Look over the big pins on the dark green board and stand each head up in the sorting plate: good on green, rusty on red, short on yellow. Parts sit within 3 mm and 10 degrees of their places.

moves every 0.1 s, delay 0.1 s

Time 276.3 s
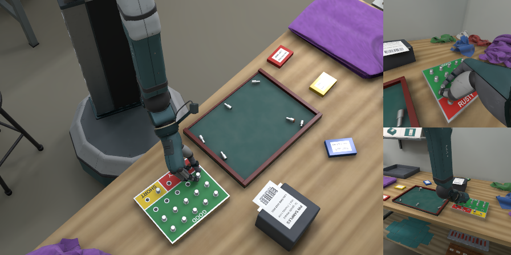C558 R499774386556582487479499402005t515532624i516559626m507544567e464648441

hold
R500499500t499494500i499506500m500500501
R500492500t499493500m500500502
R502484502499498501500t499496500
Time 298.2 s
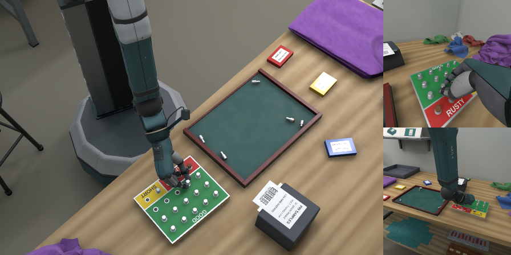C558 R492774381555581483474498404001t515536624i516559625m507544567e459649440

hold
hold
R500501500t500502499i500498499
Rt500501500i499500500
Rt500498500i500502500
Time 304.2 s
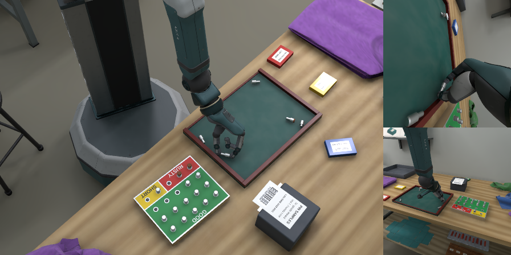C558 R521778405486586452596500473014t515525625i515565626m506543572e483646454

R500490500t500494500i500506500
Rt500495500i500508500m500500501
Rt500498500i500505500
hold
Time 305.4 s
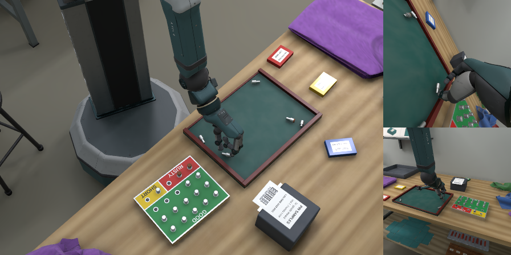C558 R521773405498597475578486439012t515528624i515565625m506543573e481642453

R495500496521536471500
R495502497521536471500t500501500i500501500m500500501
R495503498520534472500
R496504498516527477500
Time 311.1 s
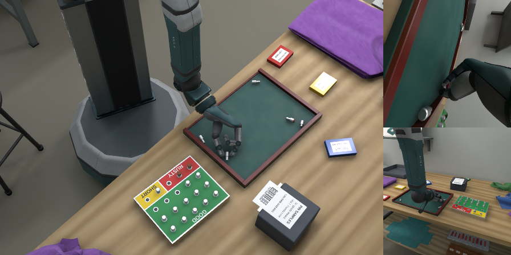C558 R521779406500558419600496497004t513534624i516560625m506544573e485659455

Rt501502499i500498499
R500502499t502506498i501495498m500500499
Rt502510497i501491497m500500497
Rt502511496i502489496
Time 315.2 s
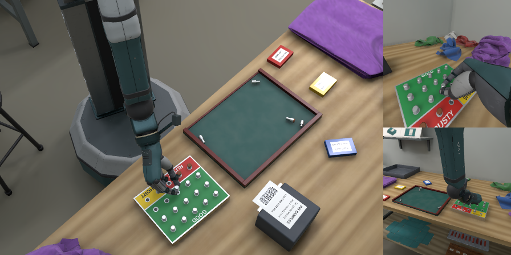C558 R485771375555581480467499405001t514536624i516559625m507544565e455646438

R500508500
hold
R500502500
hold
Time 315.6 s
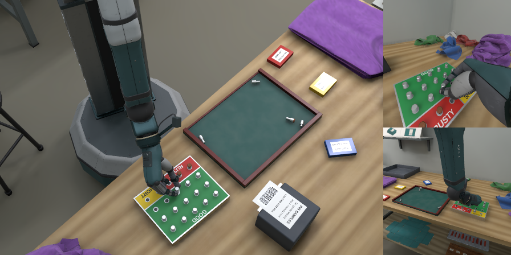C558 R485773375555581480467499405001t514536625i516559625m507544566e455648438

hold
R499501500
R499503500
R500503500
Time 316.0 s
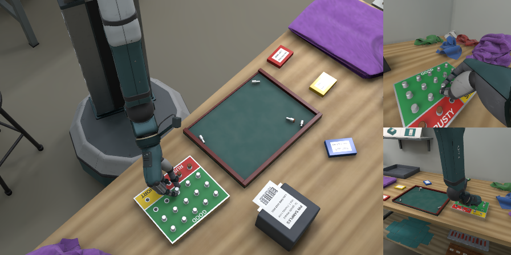C558 R485773375555581480467499405001t514536625i516559625m507544566e455649438

R500502500
R500501500
hold
hold
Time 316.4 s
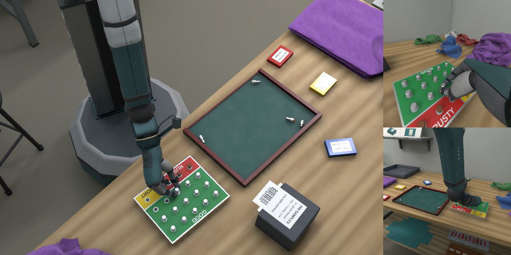C558 R485774375555581480467499405001t514536625i516559625m507544566e455650438

R500501500t500503499i500498499
Rt499500500i500499500
Rt500498500i500502500
Rt500495500i500504500
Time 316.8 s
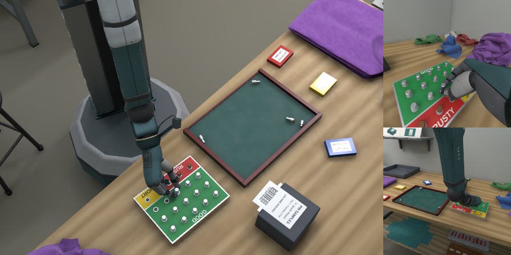C558 R485774375555581480467499405001t514536624i516559625m507544566e455650438

hold
R500501500
R500499500t499495500m500500501
R500492500t499495500i499501500m500499503
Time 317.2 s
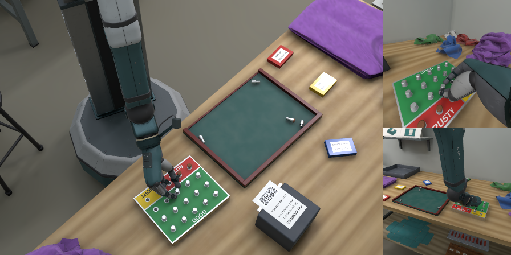C558 R485774375555581480467499405006t515532624i516563625m507544566e455650438

R502485502500498502500t500496500m499499505
R511480517502490509500t501499500m499500505
R522481535505481516500t501501500m500500505
R529486549507474521500m500500502
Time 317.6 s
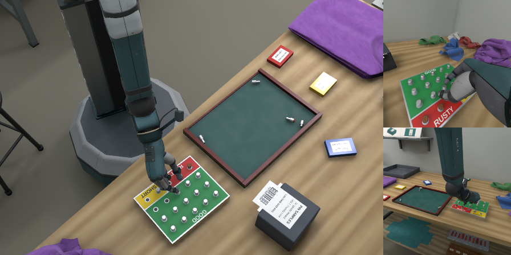C558 R487769380550586486476499403011t515528624i515564626m506544571e456644439

R531493555508469524500m500500502
R530500559508466524500
R527504560508465523500
R522510555508467520500
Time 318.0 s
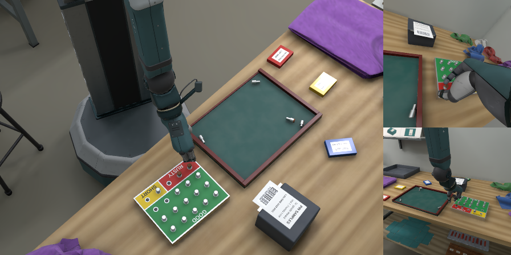C558 R497767402520597511518507402010t515529624i515564626m506543574e465631445

R517514547507471517500
R511515530504482510500
R506511513502492504500
R502506504
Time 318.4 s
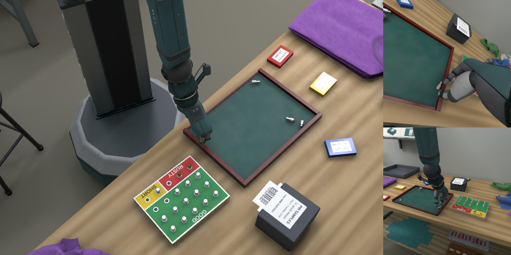C558 R502772418495598520546520414010t515529624i515564626m506543574e474630451

R501502501
hold
hold
R495501504
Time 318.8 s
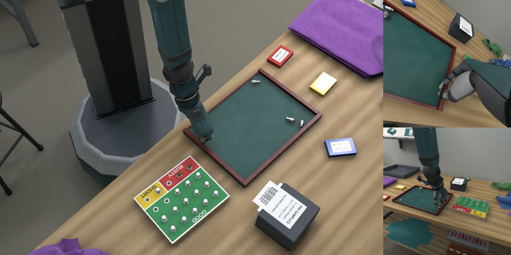C558 R502773419495598521547521414010t515529624i515564626m506543574e474631451

R491502508500501500500
R492503507
R497503503
R500503500
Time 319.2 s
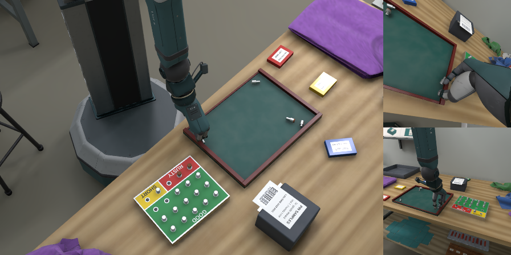C558 R500774421495598521546521414010t515529624i515564626m506543574e474631450

hold
R502502501500499500500i500501500
R504502503
R505502504500498500500
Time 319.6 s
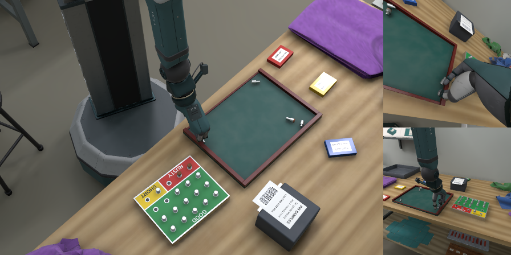C558 R500774421495598520546520414009t515529624i515563625m506543574e474632450

R505502504i499502500
R506502505501498500500i499503501
R505501504
R503498503
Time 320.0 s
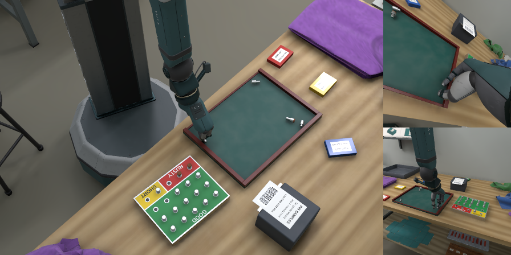C558 R503774422495598520549520415009t515529624i515563625m506544574e476632451

R500497501
R499497500
R499498500500500500500i500499500
R500499500
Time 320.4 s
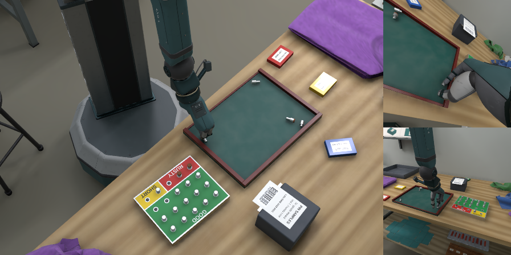C558 R503773423494598521549521415010t515529624i515565626m506544574e476631452

hold
R501500499t500495500i500505499
R501500498497500498500t500492500i500508499
R502499497494500496500
R502500496490500493500
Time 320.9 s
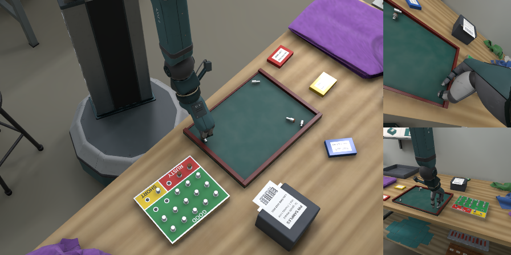C558 R503773422495598519549519415016t515525624i515568625m506544574e476631452

R503502495488500491500t500498500
R502503496491500493500
R501503497495500496500
hold
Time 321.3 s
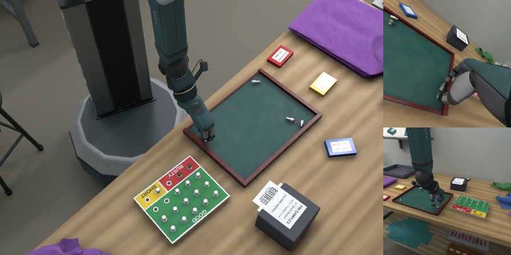C558 R505774420505600506550502413022t515521624i515572625m506544574e476634451

hold
hold
R501504496500501500500
R501508492
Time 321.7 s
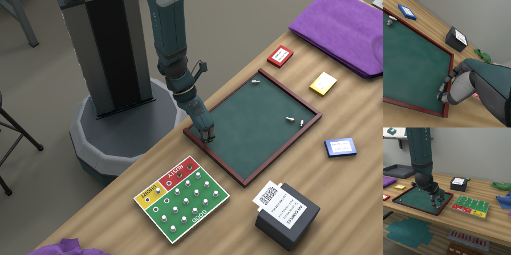C558 R505774419506600504550500413022t515521624i515573625m506544574e476635451

R501510493
R501508497
R500505499
hold
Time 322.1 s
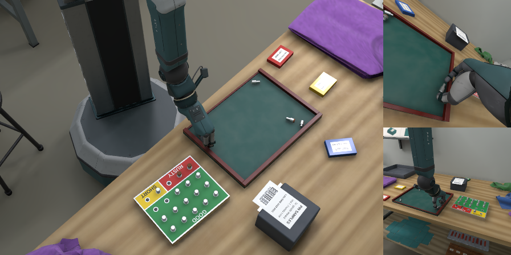C558 R505778417506600504549500413022t515521624i515573625m506544574e476638450

hold
Ri500500501
Rt500505500i500497500
Ri500496500
Rt500505500i500495500
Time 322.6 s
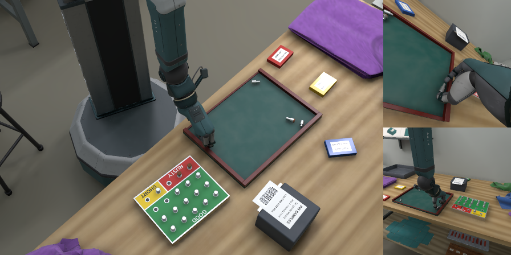C558 R505778417506600504549500413019t515523624i515571625m506544574e476639450

Rt500504500i500496500
Rt500504500i500496500
Rt500504500i500495500
Rt501500500i500499500
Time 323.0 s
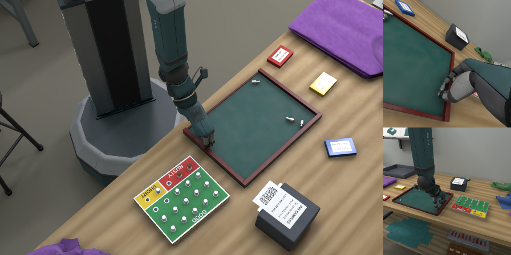C558 R505778417506600504549500413013t515528624i515568625m506544574e476639450

Rm500500499
R500500501500501499500t500500499
R502500501502506496500t499502500i500498500
R503501502504512491500m500500499
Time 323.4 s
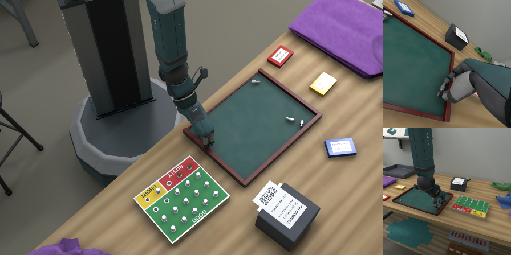C558 R505778417508600504548500412014t515527624i515567626m506544573e476639450

R505501502506520485500t500502500
R505501504507525479500i500498499
R503503504506528474500
R500503503504527473500
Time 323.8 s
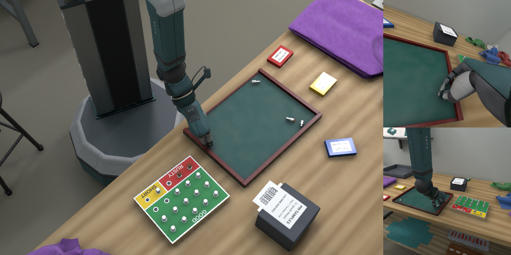C558 R508778419532595507521500402013t515528624i515567626m506544572e477641450

R497503502502520477500
R497503501500513484500
R498502501499506491500
hold
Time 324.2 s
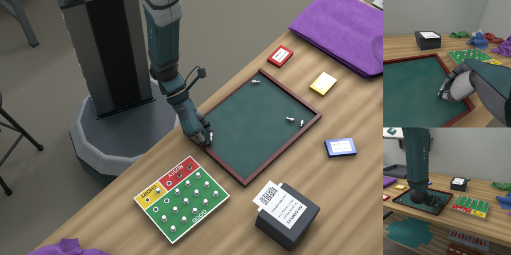C558 R508778419558582498495500400013t515528624i515567625m506544572e477648449

hold
R500501499500500500500
hold
R500500499t500501500i500499500
R500499499t500499500i500501500
R500493499t500497500i500503500
R500487500t500495500i500505500
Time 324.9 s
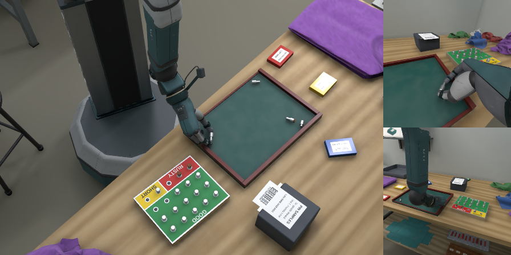C558 R508778419559581497494500400013t515527624i515567625m506544572e477649449

R500489500t500495500
Rt500496500m500500501
hold
Rm500500502
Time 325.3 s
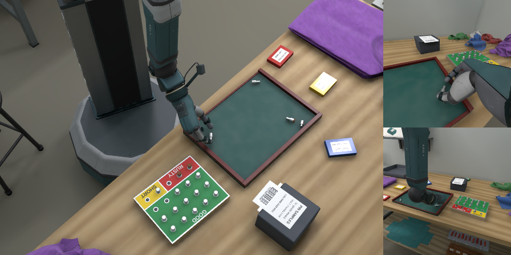C558 R508774419559581497494500400021t515522624i515572625m506544573e477646449

R500500500500499501500t500506500i500495500
R500499500498497503500t500506500
R501497500494492507500i500495500
R502496501489485513500t500501500i500499500
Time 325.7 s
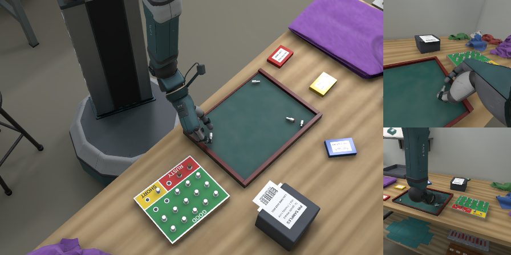C558 R508774419558582497496499400016t515525624i515569626m506544574e477646449

R503496502484478519500t500501500i500498500m500500499
R504497503480473524500t500502500i500497500m499500500
R504497503478470526500t500501500i500498500m500500499
R504498504477469527500m500500501
